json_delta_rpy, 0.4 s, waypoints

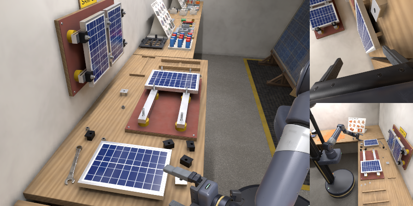R 532 414 87, 87 -46 -19, -17 9 -98, 110. Base. Camera 496 846 604, 16 -84 -52, -98 -19 1

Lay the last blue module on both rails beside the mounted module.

{"arm": {"position": {"x": 25.1, "y": -12.5, "z": -15.4}}, "base": {"forward": 0.0, "left": 0.1, "turn_left": 0.0}}
